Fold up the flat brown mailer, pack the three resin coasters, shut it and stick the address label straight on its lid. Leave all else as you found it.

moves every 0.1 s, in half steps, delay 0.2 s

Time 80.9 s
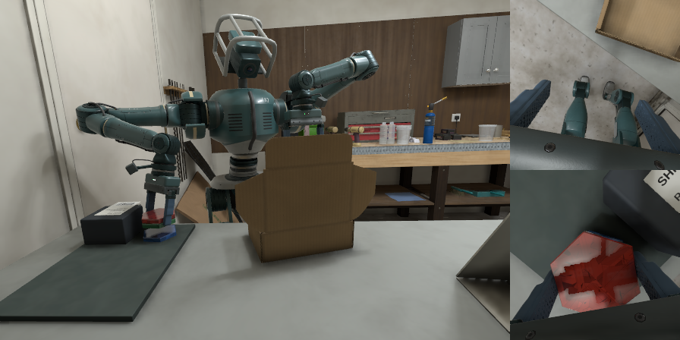C511 R428569416484597480422500563086e371494456 L541527452504599490405501469105e603456493

R501516498500500500520
R499508502
hold
hold
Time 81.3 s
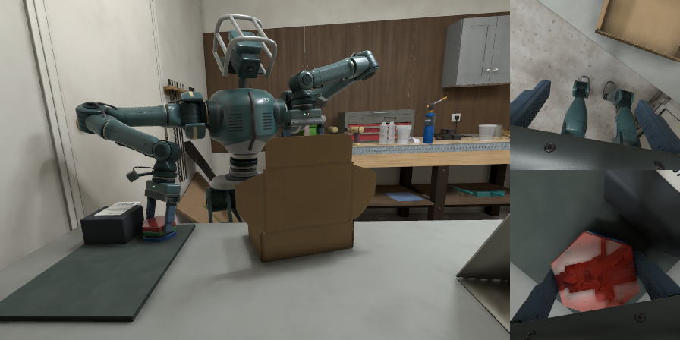C511 R428574416484597480422500563096e372494454 L541527452504599490405501469105e603457493

R500502500
R500512500
R500522500e502512496 Le502500501
R500518500
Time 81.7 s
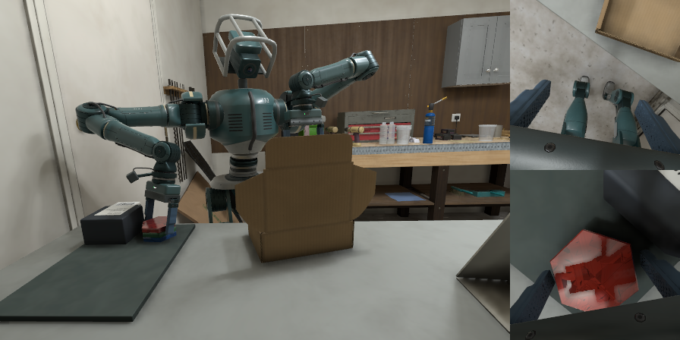C511 R428575416484597480422500563106e372494454 L541527452504599490405501469105e603457493

hold
hold
R500500500500500500460
R500500500500500500460
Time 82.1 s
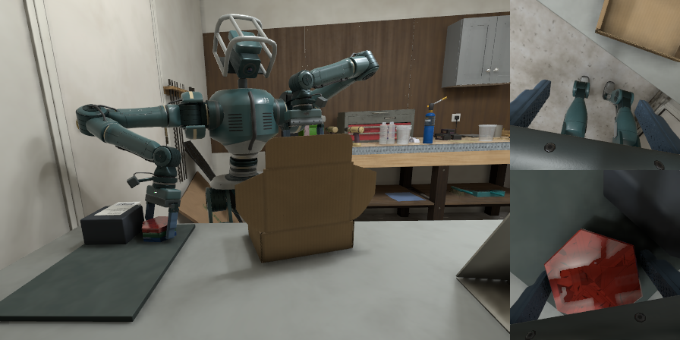C511 R428578416484597480422500563106e372495453 L541527452504599490405501469105e603457493

R500500500500500500460
R500500500500500500460
R500500500500500500460
R500500500500500500490
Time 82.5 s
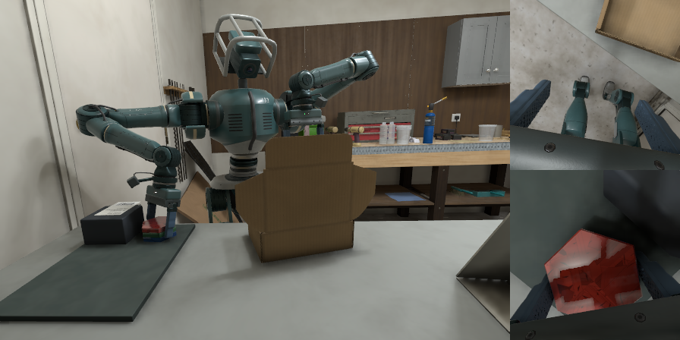C511 R428578416484597480422500563087e372495453 L541527452504599490405501469105e603457493

R500500500500500500490
R500500500500500500490
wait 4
R521464502
R543430505500496500500
R569424507500486500500
R583434508500472500500
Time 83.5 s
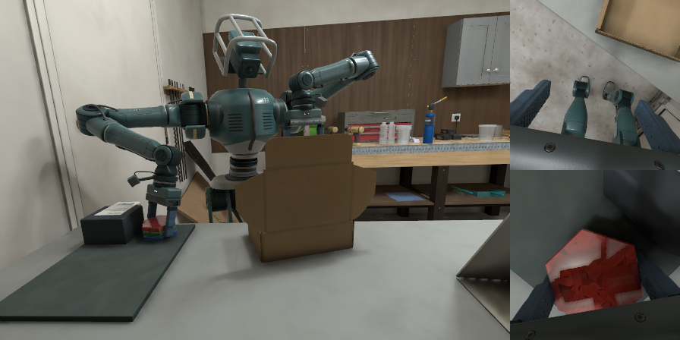C511 R431573416484597480422500563086e374494452 L541527452504599490405501469105e603457493

R588448508500448500500
R591454510500428500500e547470455
R599456511500420500500
R606456511500420500500
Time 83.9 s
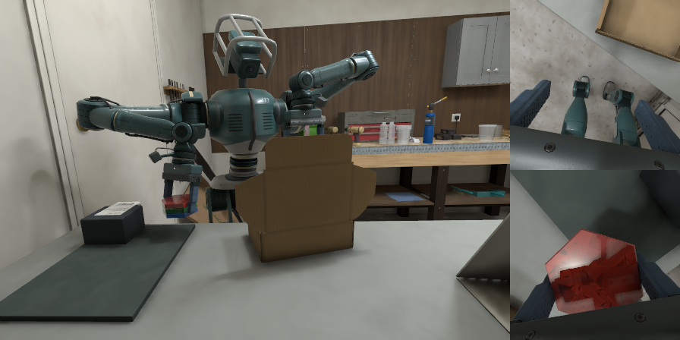C511 R449559418490597476407500537086e383489441 L541527452504599490405501469105e603457493

R608460510501426498500
R599466511499436497500
R560480507498462499500
R521492502500486500500
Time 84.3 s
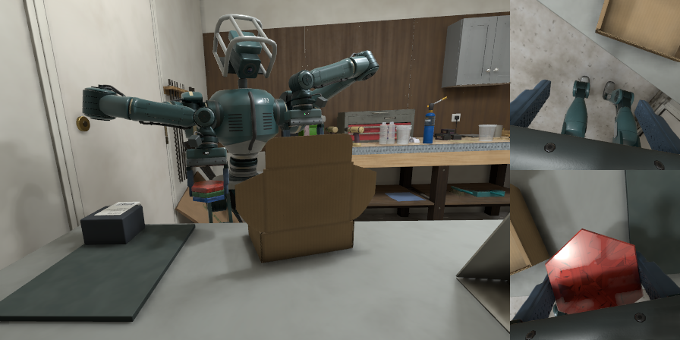C511 R474549420506597475403500475086e397483431 L541527452504599490405501469105e603457493

hold
hold
hold
hold
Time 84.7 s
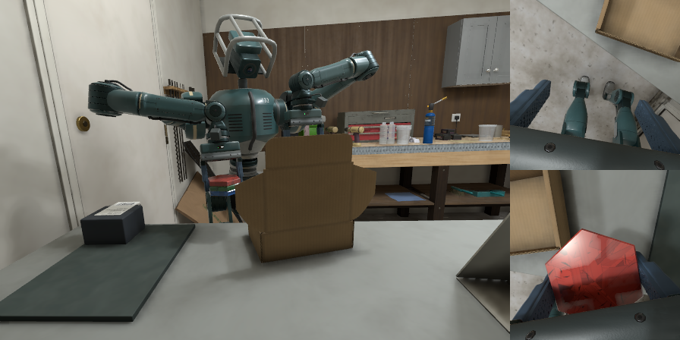C511 R477549421508597475405500469086e399482430 L541527452504599490405501469105e603457493

R497500501
hold
R498500499
hold
hold
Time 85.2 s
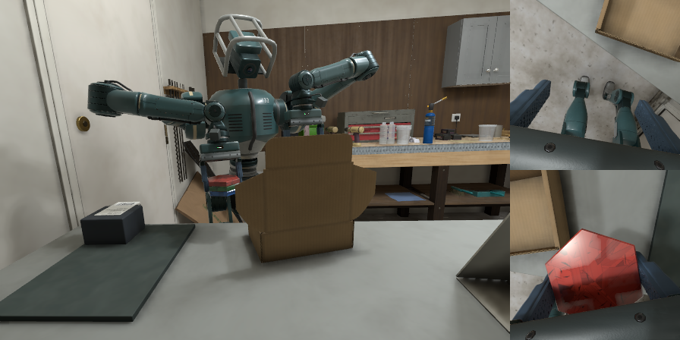C511 R477549421508597475405500469086e398482430 L541527452504599490405501469105e603457493

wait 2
B500502499
B501503497
B501505495
B502506493
B502507491
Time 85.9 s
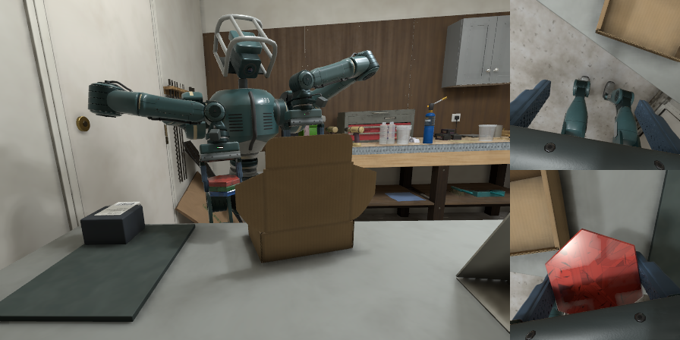C511 R477549421507597475405500470086e399483431 L541527451504599490405501470105e604457492

B502508490
B502509490
B502510490
B502510489
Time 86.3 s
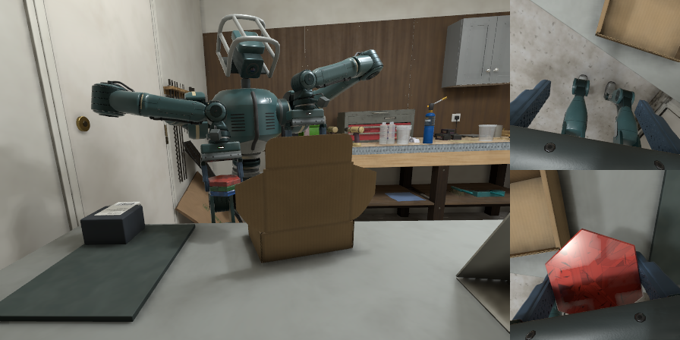C511 R478549421507597475404500473086e400483434 L543527450504599490404501473105e606457489

B503510489
B503509490
R500500500 B502509491
B501508492
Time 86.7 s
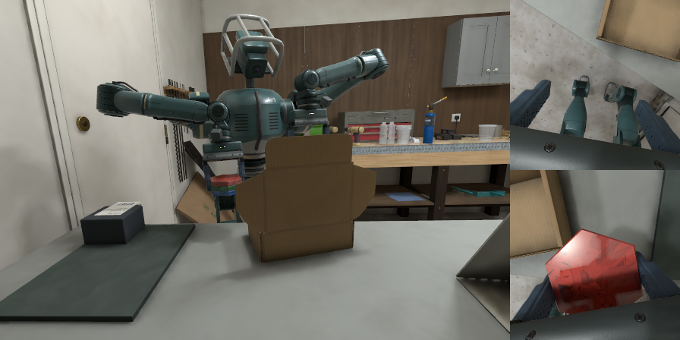C511 R479549422506597475403500475086e401482437 L545527449503599490403501476105e609457486

B501506493
B502505494
B501503496
B501502498
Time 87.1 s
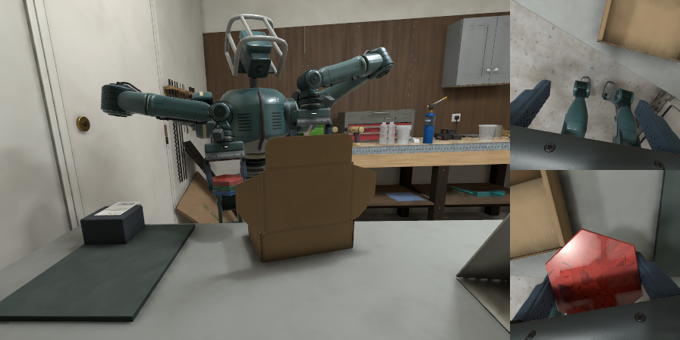C511 R480549423505597475403500478086e402483439 L546527448503599490402501478105e612457483

hold
hold
hold
hold
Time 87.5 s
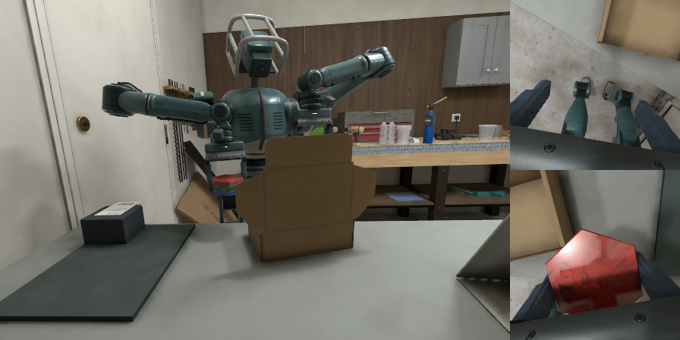C511 R480549422505597475402500478086e402483439 L546527447503599490402501479105e612457483

R533500483 L516490476506480518460
R566504467 L534482449511458535460
R587506456 L548480431515444547460
R592506451501500498500 L548478427516440550460
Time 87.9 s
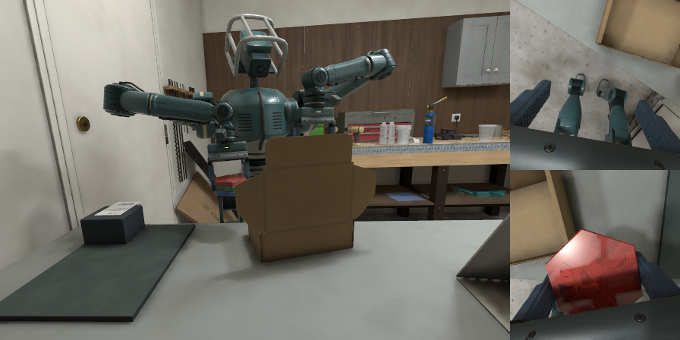C511 R489550418505597475402499478086e410482434 L551525440487599495410486459091e617461486

R594508450 L545474423515436552460e535542530
R595512448 L544476421517436553500e526538521
R592524451 L544480414519438553500e516538504
R582540458501500498500 L543482407524442553500
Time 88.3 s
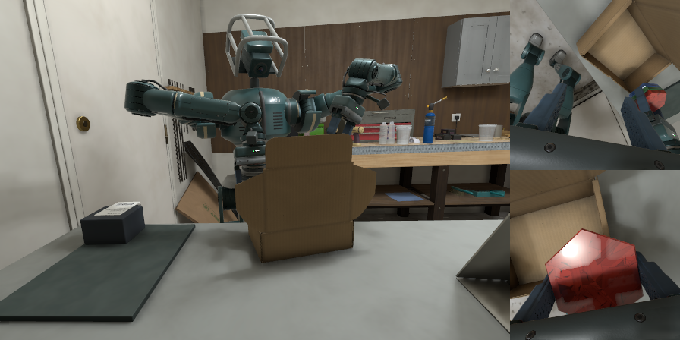C511 R507552408505597475402500478086e430484426 L560520425456589494444467424059e625471492

R552568474 L537486401532448552500
R523592486 L531492394539452553500
R505598493 L521506398541454554464
R501588498 L514520408539454553474
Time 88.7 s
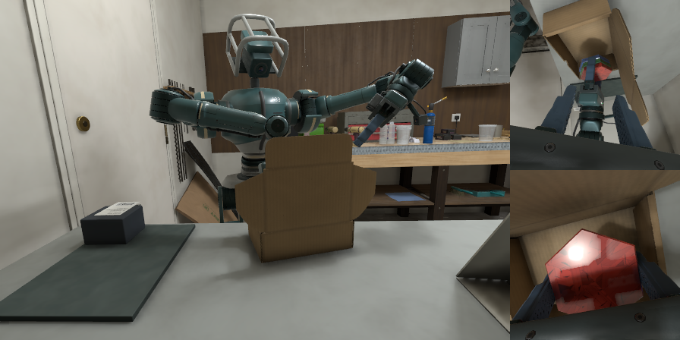C511 R519569401506597475402500478086e443492424 L569517401424564488498479402046e623480484

R501560503 L512544425527468544500
R501536503500500500516 L509568441511482535500
R498516499 L503582460500492526500
L500584478499498519500e463564469
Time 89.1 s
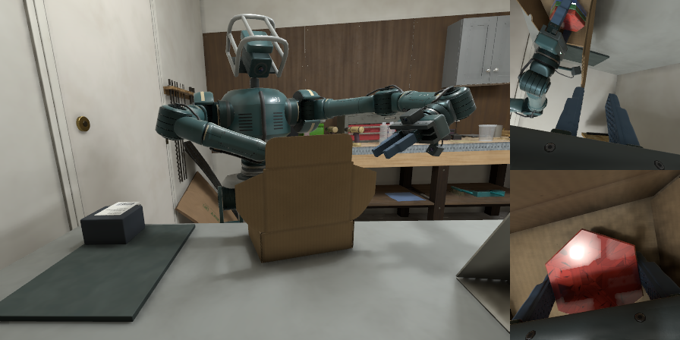C511 R520580401506597475402500478092e446500424 L571526387411543481520499402020e616494472

R499506502 L499554491498500510500e475536481
R500510500
R500514500 L499500502
R500518500
